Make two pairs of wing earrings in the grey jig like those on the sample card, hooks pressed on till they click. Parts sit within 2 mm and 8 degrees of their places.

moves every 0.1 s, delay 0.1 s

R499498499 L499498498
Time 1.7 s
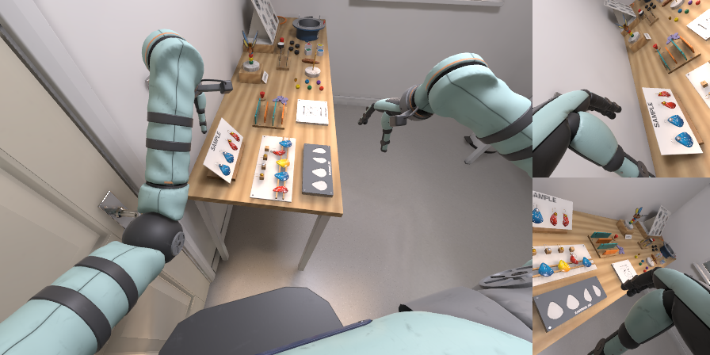C553 R564592352500600500475500597081t513490603i518589604m503590605e622569281 L460588362500600500525500403081t513510603i518411604m503411605e452591284 E486551

Le495499501
Le488499503
L499499499e486499503
Le491499502
R499498498
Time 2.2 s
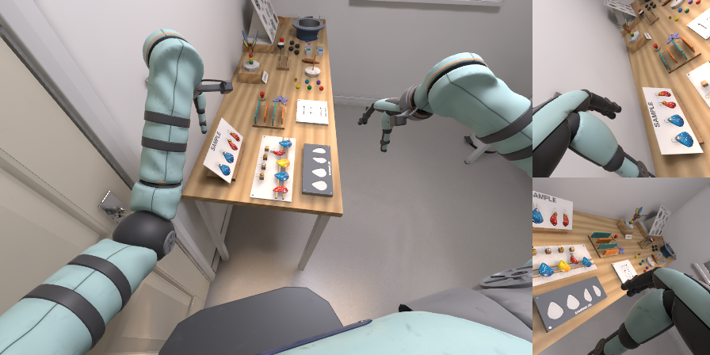C553 R564592352500600500475500597081t513490603i518589604m503590605e622569281 L460588362500600500525500403081t513510603i518411604m503411605e448591285 E486551

hold
hold
hold
B499497502
B498490506
B496483510
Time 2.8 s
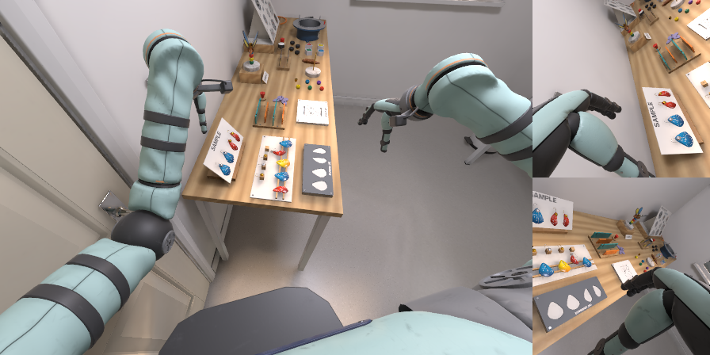C553 R564592352501600500475500597081t513490603i518589604m503590605e623570281 L460588362500600500525499403081t513510603i518411604m503411605e450591285 E486551

B495476514
B493468518
B492461523
B491456526
B490451529
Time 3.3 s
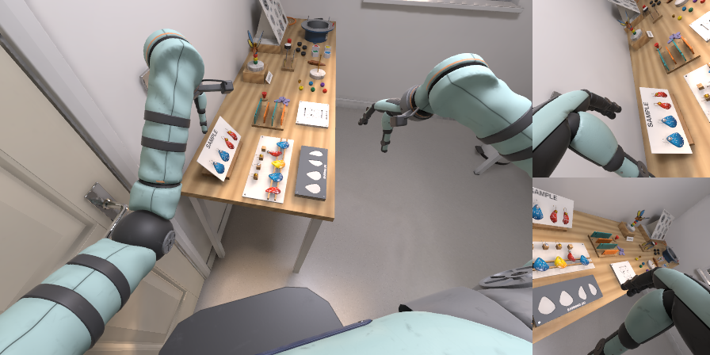C553 R564592352500600500475500597081t513490603i518589604m503590605e621570280 L460588362500600500525500403081t513510603i518411604m503411605e447591286 E486551

B489446532
B489442534
B488438536
B487435538
B487434539
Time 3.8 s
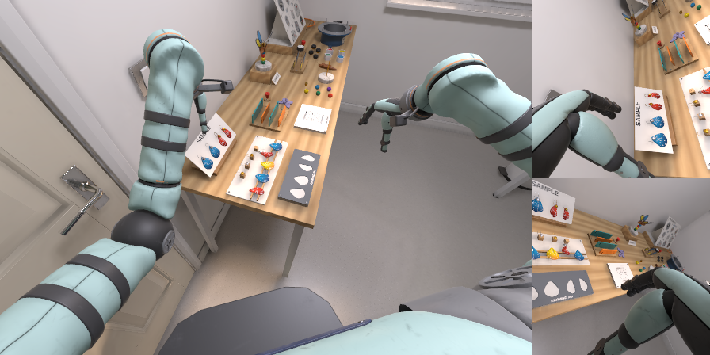C553 R564592352500600500475500597081t513490603i518589604m503590605e620570279 L460588362500600500525500403081t513510603i518411604m503411605e446591286 E486551

B487433540
B487432540
B487433539
B488435538
B488437537
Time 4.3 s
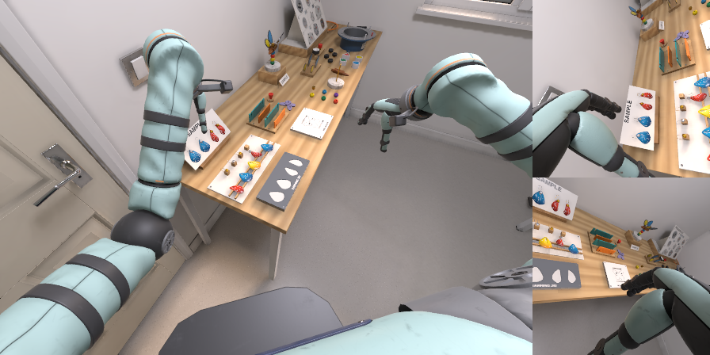C553 R564592352500600500475500597081t513490603i518589604m503590605e618570280 L459588362500600500525500403081t513510603i518411604m503411605e445591286 E486551

B488441535
B489445533
B490449530
B491454527
B492461523
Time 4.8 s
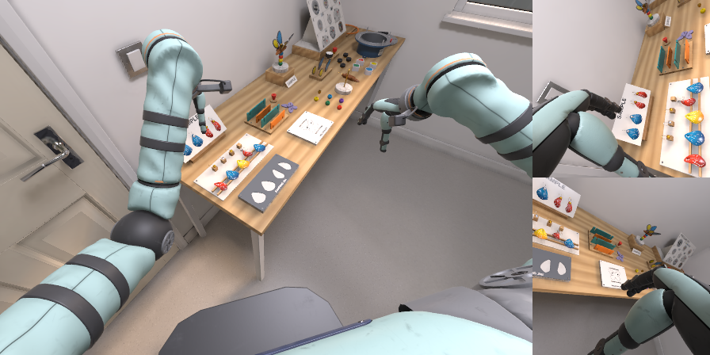C553 R563592352500600500475500597081t513490603i518589604m503590605e619569280 L459588362500600500525500403081t513510603i518411604m503411605e445591286 E486551

B493467519
B494474515
B496481512
B497488507
B499495503
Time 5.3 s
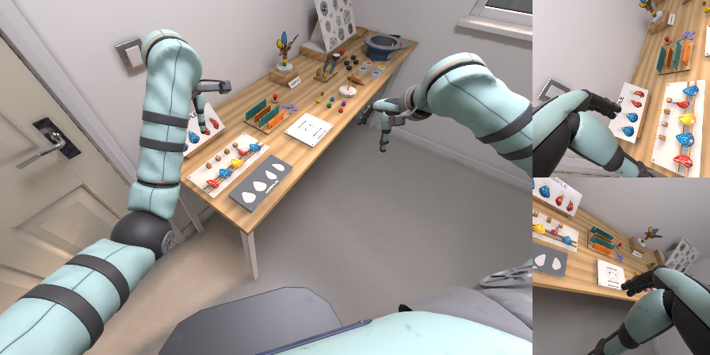C553 R563592352500600500475500597081t513490603i518589604m503590605e620569281 L459588362500600500525500403081t513510603i518411604m503411605e446591285 E486551

B501496503
B503490506
B505482511
B507475515
B509468519
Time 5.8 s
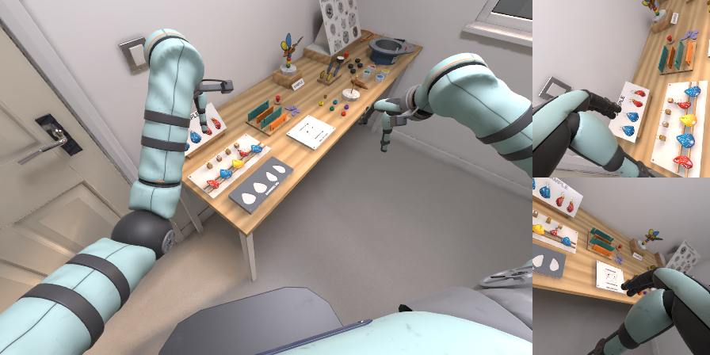C552 R565592352501600500475500597081t513490603i518589604m503590605e623570281 L460588362501600500525500403081t513510603i518411604m503411605e449591286 E486551

B510461523
B512456527
B514451530
B516446533
B517442536
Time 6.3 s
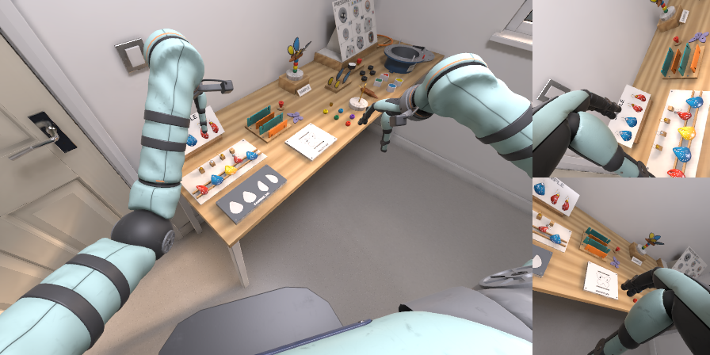C553 R564592352500600500475500597081t513490603i518589604m503590605e622570282 L460588362500600500525500403081t513510603i518411604m503411605e449591286 E486551

B517440538
B518437539
B519435539
B519435540
B519435540
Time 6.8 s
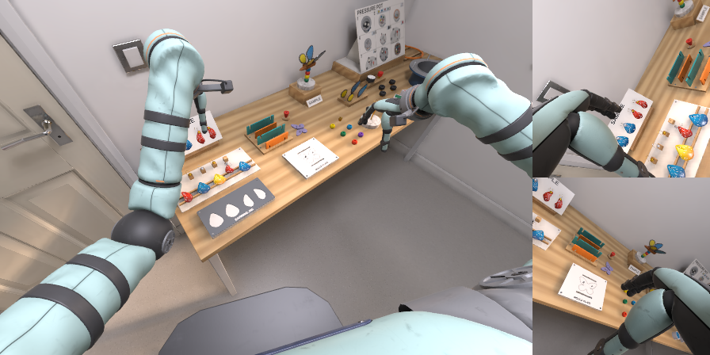C553 R564592352500600500475500597081t513490603i518589604m503590605e619570278 L460588362500600500525500403081t513510603i518411604m503411605e445591284 E486551

B519436540
B518437538
B517440536
B517444535
B515448532
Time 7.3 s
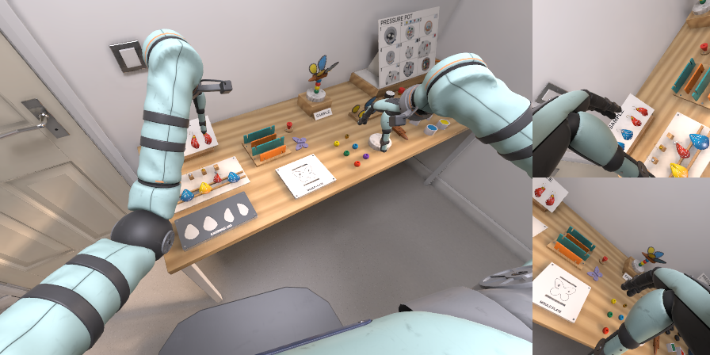C553 R563592352500600500475500597081t513490603i518589604m503590605e619569278 L459588362500600500525500403081t513510603i518411604m503411605e445591284 E486551

B513452529
B512458526
B510464522
B508471518
B506478514
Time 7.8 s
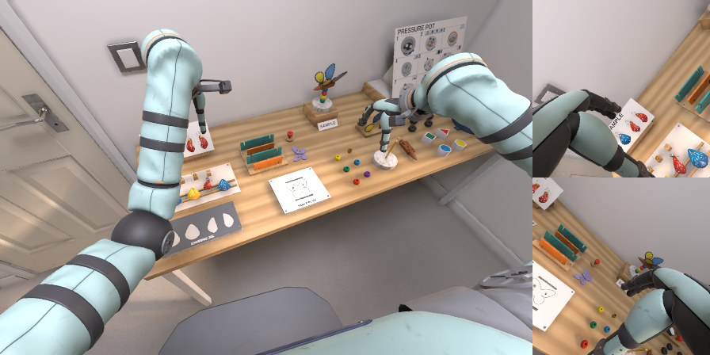C553 R563592351500600500475500597081t513490603i518589604m503590605e621569281 L459588362500600499525500403081t513510603i518411604m503411605e447591284 E486551

B504484510
B502491505
hold
hold
hold
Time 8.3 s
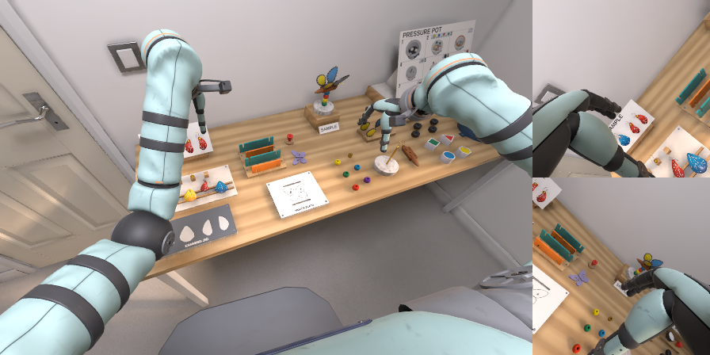C553 R563592351500600500475500597081t513490603i518589604m503590605e621569281 L459588362500600500525500403081t513510603i518411604m503411605e447591285 E486551

hold
hold
hold
hold
hold
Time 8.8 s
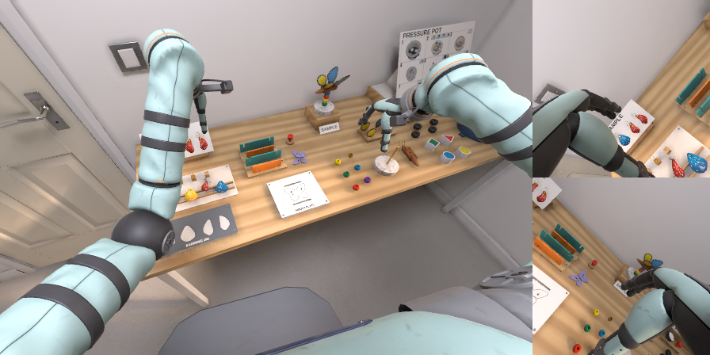C553 R564592352500600500475500597081t513490603i518589604m503590605e622570281 L460588362500600499525500403081t513510603i518411604m503411605e448591285 E486551

hold
L499498499500504500500e491499502
L499498499500509500500e483498503
L499499499500512500500e480498502
L499499500500513500500e478497502
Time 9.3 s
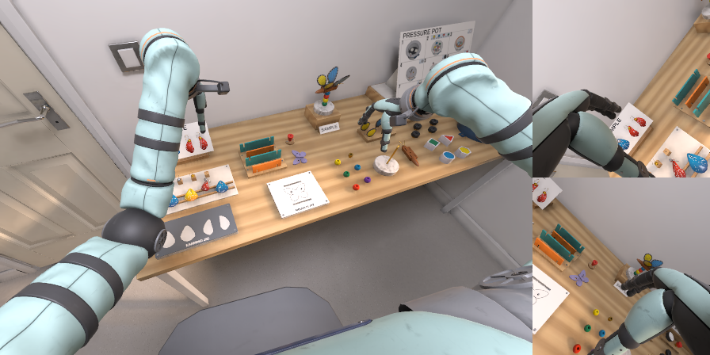C553 R564592352500600500475500597081t513490603i518589604m503590605e622570281 L460588362500600500514500401081t513510603i518411604m503411605e442591286 E486551

L499499499500514499500e477496503
L499498499500515499500e476495503
L499498500500515500500e476493503
L499498500500516500500e477492502
L499498500500517499500e478491501
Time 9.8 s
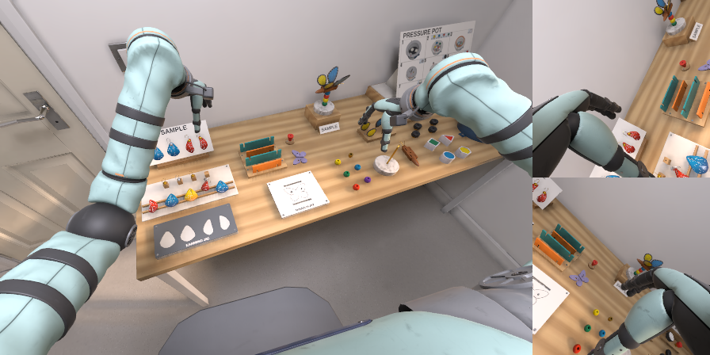C553 R564592352500600500475500597081t513490603i518589604m503590605e622569281 L460588363499600500485499401081t513510603i518411604m503411605e429587287 E486551

L499498500500517499500e479490501
L499499499500517499500e481489501
L499498499500518499500e484489501
L499498500500518499500
L498499500500517500500
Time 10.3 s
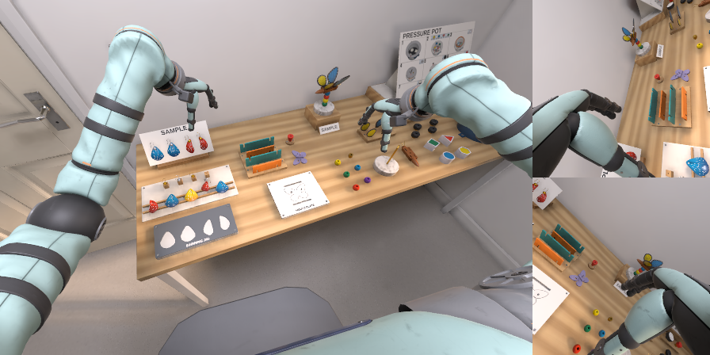C553 R564592352500600500475500597081t513490603i518589604m503590605e622570281 L460588363500600500453500412081t513510603i518411604m503411605e421582288 E486551

L499498500500516500500
L499498500500516499500
L499498499500516499500
L499499499500515500500
L499499499500514500500
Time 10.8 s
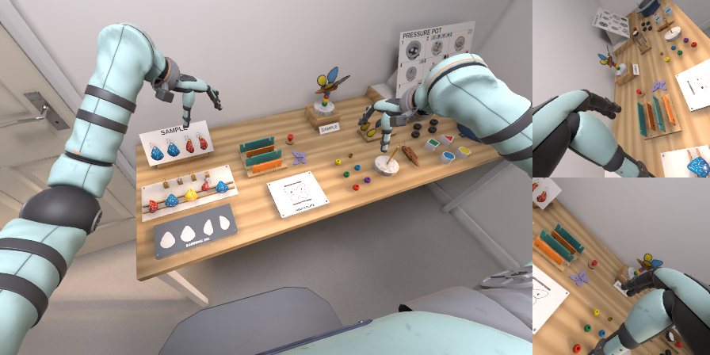C553 R564592352500600500475500597081t513490603i518589604m503590605e622570281 L459588364500600500429500430081t513510603i518411604m503411605e421579289 E486551

L499498499501513500500
L499498499500511500500
L499499499500510500500
hold
hold
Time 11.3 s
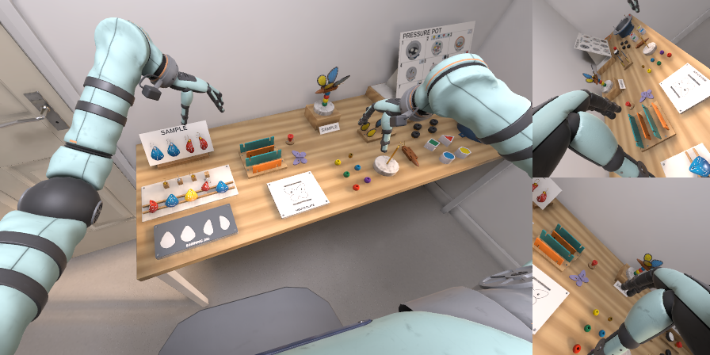C553 R564592352500600500475500597081t513490603i518589604m503590605e622570281 L459588364500600500416500445081t513510603i518411604m503411605e422576290 E486551

L499498498500500500500
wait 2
Le491492501
Le480484500
Le478480500
Le480478500
